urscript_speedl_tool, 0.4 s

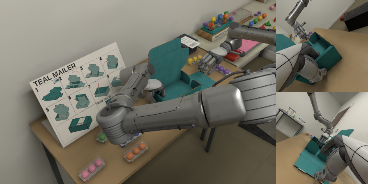R 366 868 1100, -47 81 -35, -64 -59 -49, 61, tips 12 12 134, 25 89 135, 7 90 136, -11 90 131. L 87 889 900, 6 100 7, -88 9 -46, 3, tips 18 -45 131, 24 -65 135, 6 -63 134, -11 -61 130. Base. Camera 916, 0 68 73, 100 0 0

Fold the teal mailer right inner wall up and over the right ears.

speedl(in_tool([-0.001, -0.007, 0.007, 0.00, -0.01, 0.01]), a=5) # right
rq_move(104) # right
set_thumb([0.000, 0.000, 0.000]) # right
set_index([0.000, 0.000, 0.000]) # right
set_middle([0.000, 0.000, 0.000]) # right
set_ring([0.000, 0.000, 0.000]) # right
speedl(in_tool([0.000, 0.000, 0.000, 0.00, 0.00, 0.00]), a=5) # left
rq_move(255) # left
set_thumb([0.000, 0.000, 0.000]) # left
set_index([0.000, 0.000, 0.000]) # left
set_middle([0.000, 0.000, 0.000]) # left
set_ring([0.000, -0.003, 0.002]) # left
set_base([0.000, 0.000, 0.000])
